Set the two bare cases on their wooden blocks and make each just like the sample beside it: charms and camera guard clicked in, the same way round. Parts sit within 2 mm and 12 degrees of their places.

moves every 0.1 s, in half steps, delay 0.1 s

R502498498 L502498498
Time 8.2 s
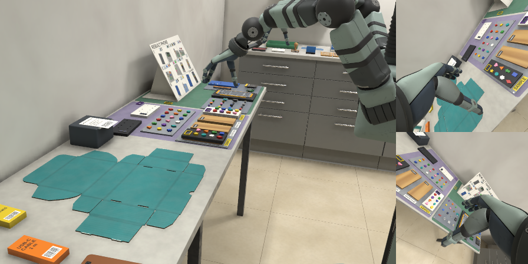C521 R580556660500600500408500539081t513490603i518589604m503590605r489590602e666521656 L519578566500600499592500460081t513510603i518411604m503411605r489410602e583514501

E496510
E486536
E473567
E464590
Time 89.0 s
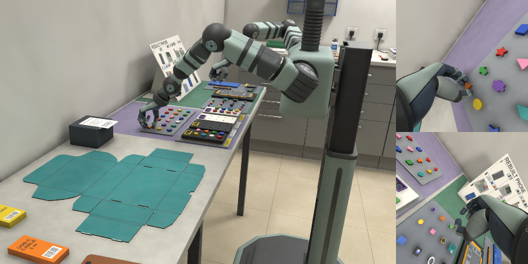C521 R525611702500600500403500526006t514526591i515552592m505537562r491533555e606551728 L455636613500600500596500473019t513476605i520445606m505445605r491466555e515542566

hold
hold
L501502498t500496500i500504500m500504500
L501504498t500494500i500506500m500505500
Li500506500m500505500
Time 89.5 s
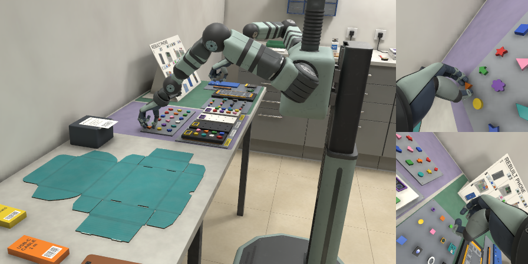C521 R525611702500600500403500526006t514526591i515552592m505537562r491533555e606551728 L455636613500600500596500473015t513475605i520447606m505447605r491466555e515542566

Lt500497499i500502499m500502499
Lt500493498i499504499m500503499r500500499
Lt500493498m500503499r500500497
Lt500496499i500503500m500502500
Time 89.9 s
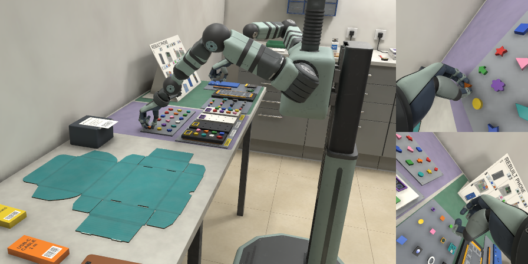C521 R525611702500600500403500526006t514526591i515552592m505537562r491533555e606551728 L455637613500600500596500473008t513471604i520450605m505450605r491466555e515542566

Lt501496499i500503499m500502499
Lt501494499i500504499m500503499r500500498
Lt501493498r500500498
L501498498t500495499i499503499m500501500
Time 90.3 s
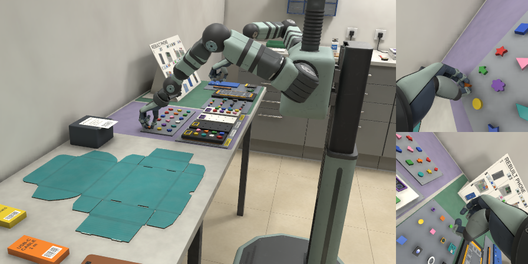C521 R525611702500600500403500526006t514526591i515552592m505537562r491533555e606551728 L455637613500600500596500473006t513470604i520451605m505451605r491466552e515542566

L501488498t500495498m500501499r500499498
L504472499m500502499
L518458499t501496499m500502499
L540452501
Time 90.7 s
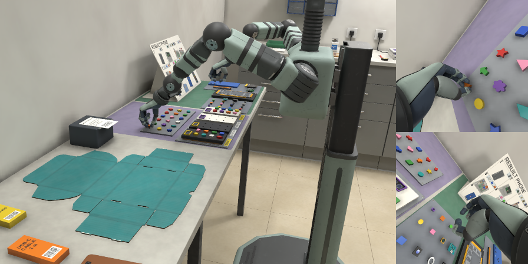C521 R525611702500600500403500526006t514526591i515552592m505537562r491533555e606551728 L455634613500600500596500473006t512470604i520451606m505451605r491465550e516541566

L568468506500502500500r500500501e520464488
L591488508m500501500
L600498507
L602498509
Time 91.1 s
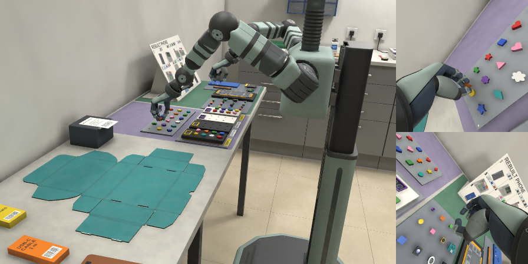C521 R525611702500600500403500526006t514526591i515552592m505537562r491533555e606551728 L469627615500600500596500472006t513470604i520451605m505451605r491465550e520532564

L600498509
L602498509500502500500
L602498509
L600500507
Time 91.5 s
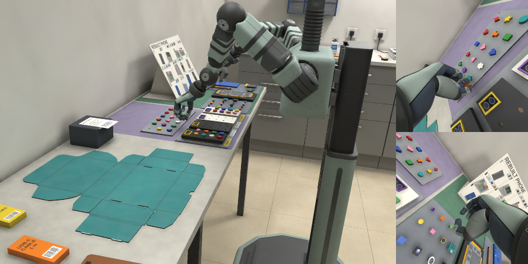C521 R525611702500600500403500526006t514526591i515552592m505537562r491533555e606551728 L494627618499600500596501472006t513470604i520451605m505451605r491465550e528524570

L598500508
L590500508e532488547
L568508506499502498500
L542518501
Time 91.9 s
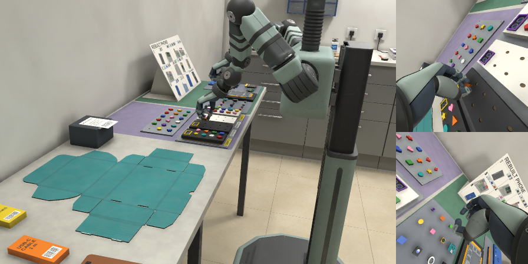C521 R525611702500600500403500526006t514526591i515552592m505537562r491533555e606551728 L514627620500600500596500471006t513470604i520451605m505451605r491465550e535521580

L518514499
hold
hold
hold
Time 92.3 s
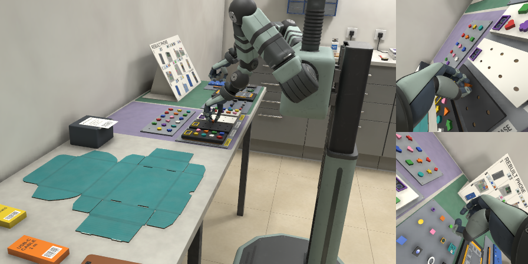C521 R525611702500600500403500526006t514526591i515552592m505537562r491533555e606551728 L517630620500600500596500471006t513470604i520451605m505451605r491465550e536522583

hold
hold
L501500498
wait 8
L500500500t500495498i500502499
L500504500
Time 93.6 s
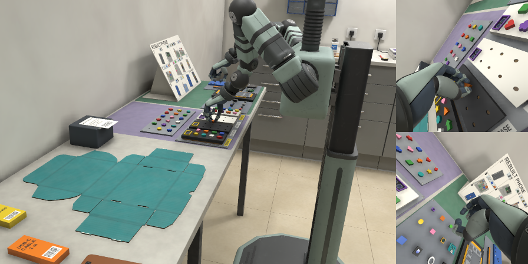C521 R525611702500600500403500526006t514526591i515552592m505537562r491533555e606551728 L517630620500600500596500471006t513470604i520451605m505451605r491465550e536522583

hold
L500502500
L501502498
L501504498t500496499i499503499m500502499
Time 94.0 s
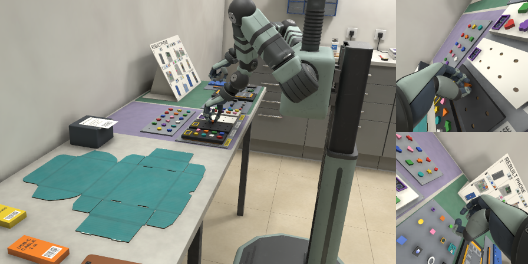C521 R525611702500600500403500526006t514526591i515552592m505537562r491533555e606551728 L517631621500600500596500471006t512469604i521450605m505451605r491465550e535523584

hold
L501502498
Lt501495499r500500499
hold
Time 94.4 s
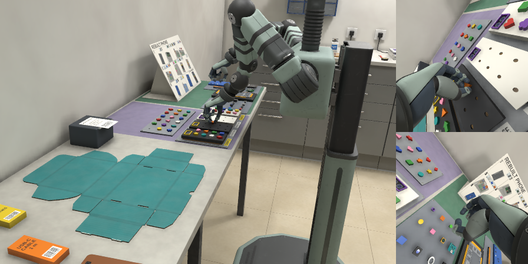C521 R525611702500600500403500526006t514526591i515552592m505537562r491533555e606551728 L517631621500600500596500470006t512470604i520451605m505451605r491465550e535524584

Lm500502499
hold
Lt500494498
hold
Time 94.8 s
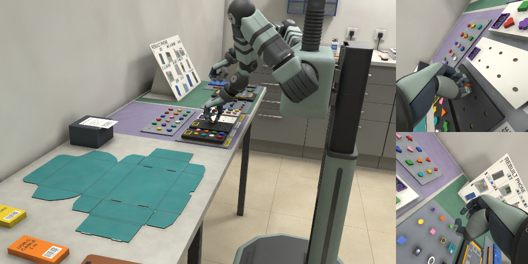C521 R525611702500600500403500526006t514526591i515552592m505537562r491533555e606551728 L517631621500600500596500470006t513470604i520451605m505451605r491465549e535524584

Lt500496498
L501500498t500499500i500501500m500501500
Lt500501500i500499500m500499500
hold
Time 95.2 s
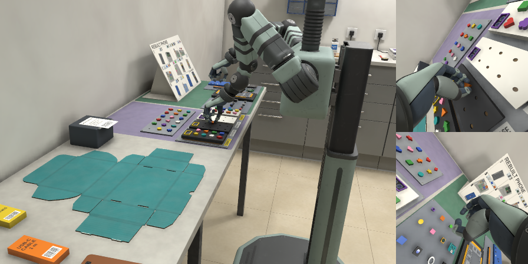C521 R525611702500600500403500526006t514526591i515552592m505537562r491533555e606551728 L517632621500600500596500470007t512470604i520450605m505451605r491465549e535524584

Lt500501500i500499500m500499500
Lt500501500i500499500m500498500
Lt500503500i500496500m500496500
Lt500505500i500494500m500493500r500500502
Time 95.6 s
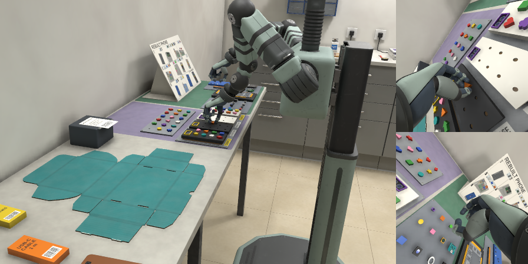C521 R525611702500600500403500526006t514526591i515552592m505537562r491533555e606551728 L517632621500600500596500471010t512472604i520449605m505450605r491465549e535524584

L501496498t500505500m500495500r500501504
L498480499500504500500i500498500r500501504
L494466500500510500500r500501504
L486474502500520500500
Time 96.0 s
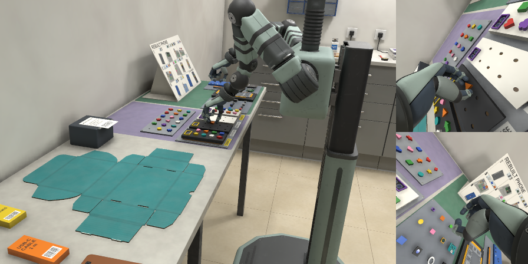C521 R525611702500600499403500526006t514526591i515552592m505537562r491533555e606551728 L517629621500600500595500468020t512476604i520444605m505444605r491466553e535521580

L479490506500530500500
L473498508500534500500
L474500505502536499500
L474498505502536501500
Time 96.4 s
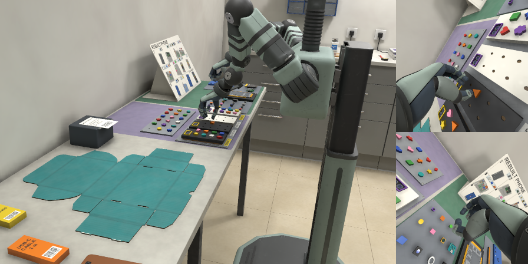C521 R525611702500600500403500526006t514526591i515552592m505537562r491533555e606551728 L512627622501600499585499448020t512477604i520444605m505444605r491467555e528523568

L474500505501536502500
L475500507500536500500
L475500507500536500500
L472498506500536500500
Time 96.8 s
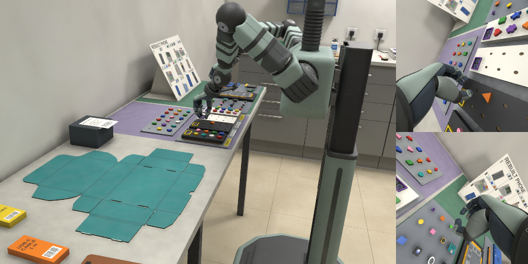C521 R525611702500600500403500526006t514526591i515552592m505537562r491533555e606551728 L506627624500600500568499427020t512477604i520444605m505444605r491467555e523528556

L472500506500536500500
L474498505501536502500
L474498505501536502500
L474500505502536499500
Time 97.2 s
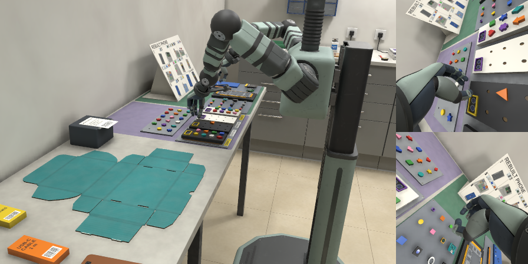C521 R525611702500600500403500526006t514526591i515552592m505537562r491533555e606551728 L500627626500600500549500413020t512477604i520444605m505444605r491467555e520532552

L475500507502536499500
L474500505501536502500
L474500505500536500500
L475500507500534500500
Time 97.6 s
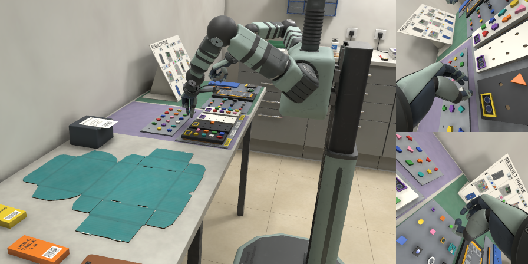C521 R525611702500600500403500526006t514526591i515552592m505537562r491533555e606551728 L494627627500600500523500403020t512477604i520444605m505444605r491467555e518536550

L475500507500534500500
R501498498 L474500505500536500500
L474500505500536500500
L475498507501534502500
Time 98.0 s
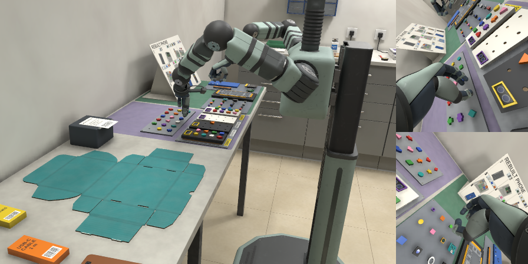C521 R525611702500600500403500526006t514526591i515552592m505537562r491533555e606551728 L488628629500600500496500400020t512477604i520444605m505444605r491467555e515540554

L475500507500536500500
L474500505500536500500
L472500506500534500500
L472500506502534499500
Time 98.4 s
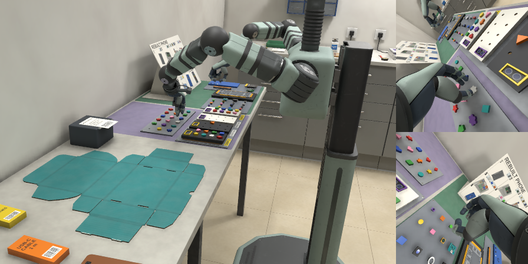C521 R525611702500600500403500526006t514526591i515552592m505537562r491533555e606551728 L482628631500600500469500405020t512477604i520444605m505444605r491467555e513545561

L474500505502534499500
L474500505500534500500
L474504505500536500500
L476514505500534500500
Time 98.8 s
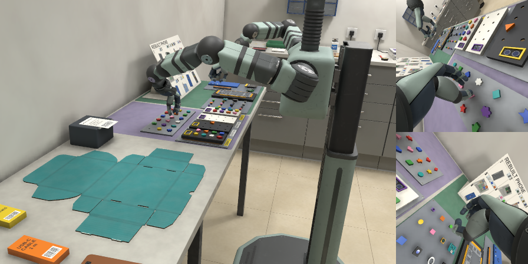C521 R525611702500600500403500526006t514526591i515552592m505537562r491533555e606551728 L476628633500600500445500417020t512477604i520444605m505444605r491467555e511554570

L480526503501528502500
L490534501501516502500
L498534499
L501520498
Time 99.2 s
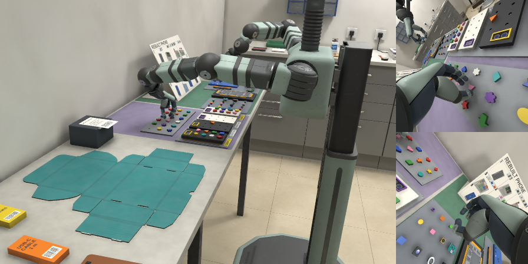C521 R525611702500600499403500526006t514526591i515552592m505537562r491533555e606551728 L471633635500600500429500430020t512477604i520444605m505444605r491467555e511569579

L503506497500500500500
hold
hold
hold
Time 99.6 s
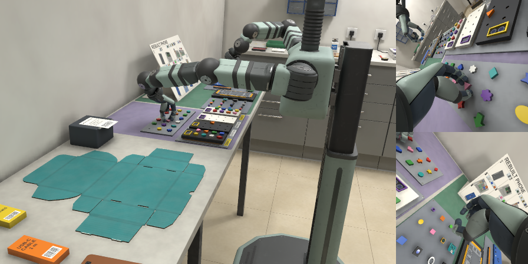C521 R525611702500600500403500526006t514526591i515552592m505537562r491533555e606551728 L471636635500600500428500430020t512477604i520444605m505444605r491467555e511572580

L503498497
L504498499
hold
L506498498
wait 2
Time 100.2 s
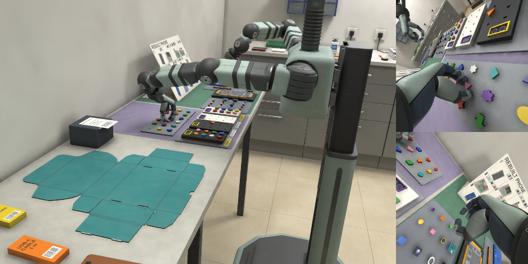C521 R525611702500600500403500526006t514526591i515552592m505537562r491533555e606551728 L471636635500600500428500430020t512477604i520444605m505444605r491467555e511572581

hold
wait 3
L505498496
hold
hold
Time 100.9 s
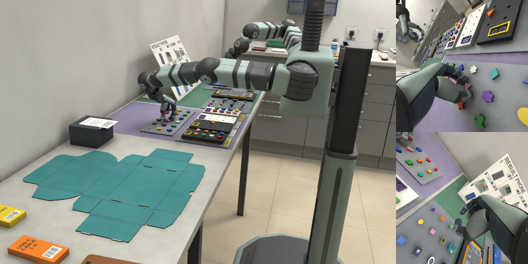C521 R525611702500600500403500526006t514526591i515552592m505537562r491533555e606551728 L471636635500600500429500430020t512477604i520444605m505444605r491467555e511572580

hold
L503502497t500497500i500504500m500503500
L503504497t500495500i500505500m500504500
Li499505500m500504500
Lt500496500i499505500m500504500
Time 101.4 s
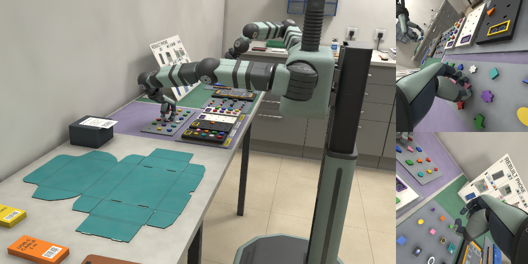C521 R525611702500600500403500526006t514526591i515552592m505537562r491533555e606551728 L471637635500600500429500430014t512474604i520448605m505447605r491467555e511572580

Lt500496500m500504500
Lt501497499i500502499m500501499
Lt501493498i500504499m500502499r500500498
hold
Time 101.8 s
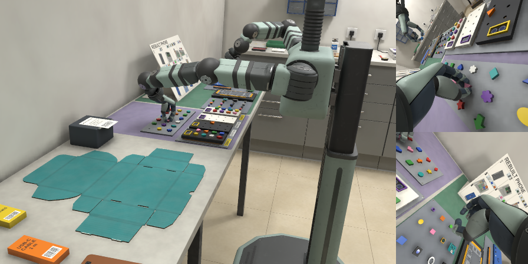C521 R525611702500600500403500526006t514526591i515552592m505537562r491533555e606551728 L471637635500600500429500430008t512471604i520451605m505450604r491466555e511572581

Lm500503499r500500497
Li499503499
L503498495i499503499r500500498
L503486495r500500498
L505470496r500500498
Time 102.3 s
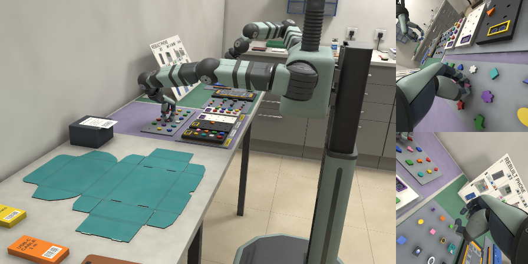C521 R525611702500600500403500526006t514526591i515552592m505537562r491533555e606551728 L471637635500600500429500430006t512470604i520452605m505450604r491466552e511572580

L522456496
L543452496
L569468495r500499499
L592488493
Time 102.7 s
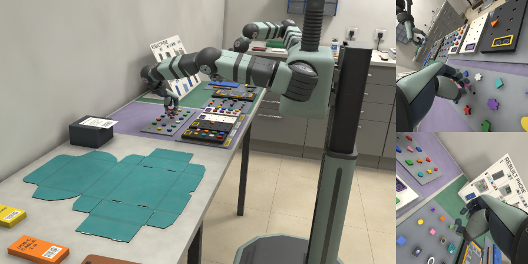C521 R525611702500600500403500526006t514526591i515552592m505537562r491533555e606551728 L476629635500600500429500430006t512470604i520452605m505450604r491466550e511560576

L602496492500502500500e516430468
L606498491
L606500491i499504499r500499499
L606500493
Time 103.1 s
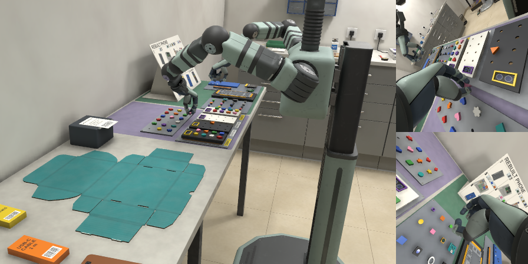C521 R525611702500600500403500526006t514526591i515552592m505537562r491533555e606551728 L496627634499600500428500430006t512470604i520452605m505450604r491465549e515543569

L608498493
L606498491
L604498492
L598500493
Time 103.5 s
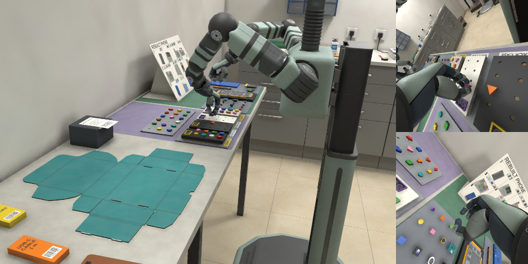C521 R525611702500600500403500526006t514526591i515552592m505537562r491533555e606551728 L522627632499600500428500430006t512470604i520452606m505451604r491465548e521532566

L573508494e505494505
L545518496e496508507
L520514497
L507506496500502500500
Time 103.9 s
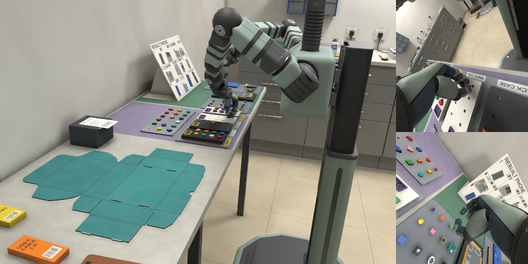C521 R525611702500600500403500526006t514526591i515552592m505537562r491533555e606551728 L535629632500600500428500430006t512470604i520452606m505451604r491465548e522531567

hold
hold
hold
hold
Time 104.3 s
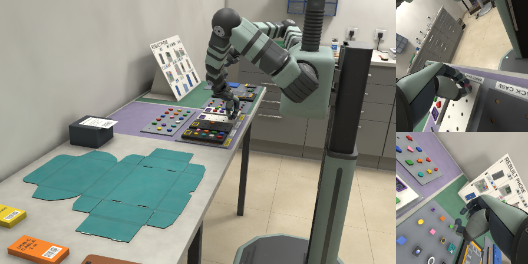C521 R525611702500600500403500526006t514526591i515552592m505537562r491533555e606551728 L536630632500600500428500431006t512470604i520452606m505451604r491465548e522531567

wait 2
L499498498
L498500501
L500500500
hold
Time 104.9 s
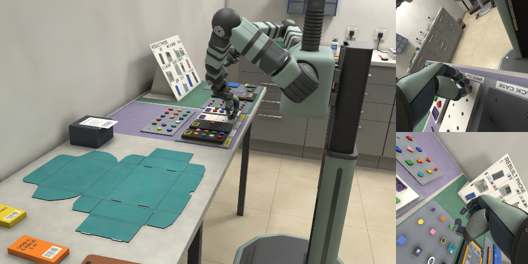C521 R525611702500600500403500526006t514526591i515552592m505537562r491533555e606551728 L536630632500600500428500431006t512470604i520452606m505451604r491465548e522531568

hold
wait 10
L501504498
L501508498
L501506498
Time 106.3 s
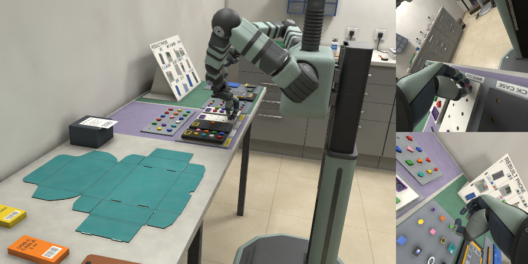C521 R525611702500600500403500526006t514526591i515552592m505537562r491533555e606551728 L536630632500600500428500431006t512470604i520452606m505451604r491465548e522531568

L499504498
hold
L501502498
L501504498
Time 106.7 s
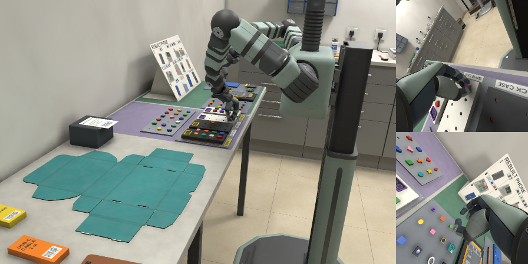C521 R525611702500600500403500526006t514526591i515552592m505537562r491533555e606551728 L536631632500600500428500431006t512470604i520452605m505451604r491465548e521532568

L501504498
hold
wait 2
L501500498
L501498498
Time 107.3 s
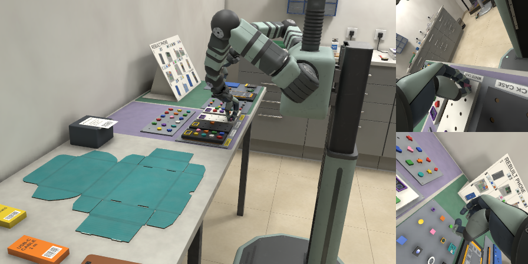C521 R525611702500600500403500526006t514526591i515552592m505537562r491533555e606551728 L536632632500600500428500431006t512470604i520452605m505451604r491465548e521532568

L501498496
hold
hold
hold
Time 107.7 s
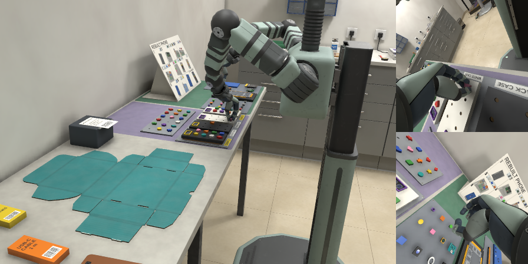C521 R525611702500600500403500526006t514526591i515552592m505537562r491533555e606551728 L536631632500600500428500431006t512470604i520452605m505451604r491465548e521532568

hold
hold
L501502498
hold
L501504498
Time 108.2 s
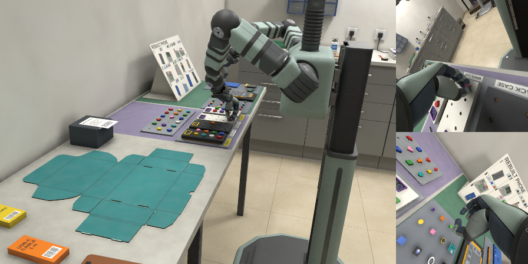C521 R525611702500600500403500526006t514526591i515552592m505537562r491533555e606551728 L536632632500600500428500431006t512470604i520452605m505451604r491465548e521532568

hold
L501504498
hold
Li500504498m500501500
hold
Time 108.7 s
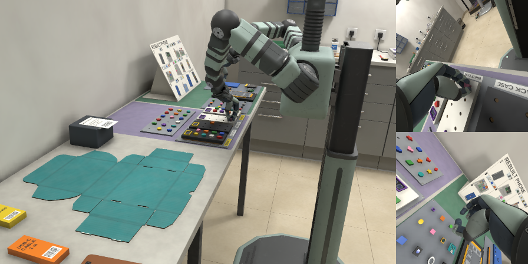C521 R525611702500600500403500526006t514526591i515552592m505537562r491533555e606551728 L536632632500600500428500431006t512470604i520452605m505451604r491465548e521532568

hold
L501504498t500497499i499501499
Lt500499500i499500501m500500499
Lt500501500i500499501m500499500
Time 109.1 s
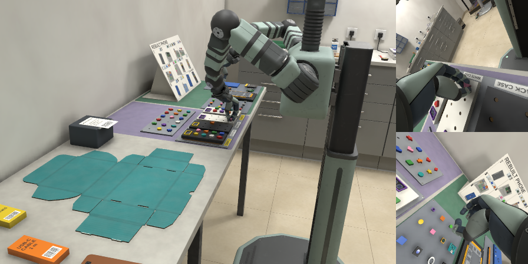C521 R525611702500600500403500526006t514526591i515552592m505537562r491533555e606551728 L536632632500600500428500431006t512471604i520453605m505451604r491465548e521532568

Li500499500
Lt500501500i500499500m500498501
Lt500501500i500498500m500498500
Lt500505500i500495500m500494500
